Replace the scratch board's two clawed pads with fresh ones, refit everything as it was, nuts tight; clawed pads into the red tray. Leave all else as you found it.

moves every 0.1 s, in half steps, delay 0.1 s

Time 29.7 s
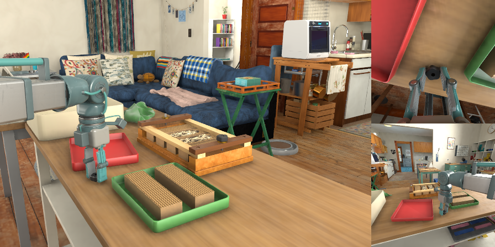C516 R441592446500600500581500442031e430534423

hold
R500500500500498500513
hold
hold
hold
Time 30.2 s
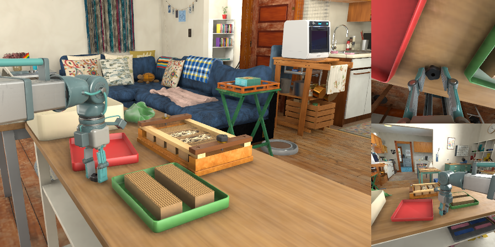C516 R441592446500600500582500443044e430534423

hold
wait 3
R500484500
R502468501500504500500
R513456505500516500500
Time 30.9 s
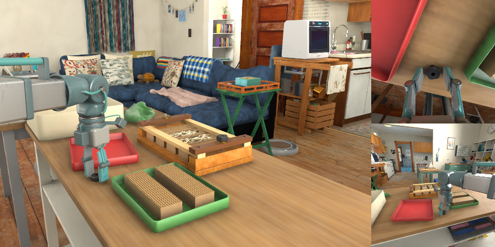C516 R441591446500600500582500443044e430534423

R529454509500530500500
R551458514500552500500
R567462519500568500500
R578466520500580500500
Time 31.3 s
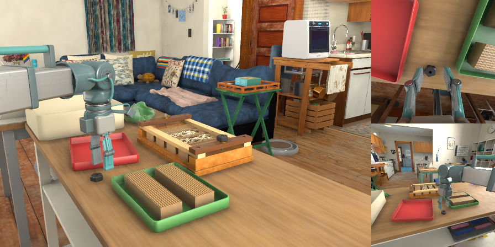C516 R447583447500600500568500426044e434527425

R582470522500584500500
R583472523500586500500
R583474523500586500500
R584476521498586499500
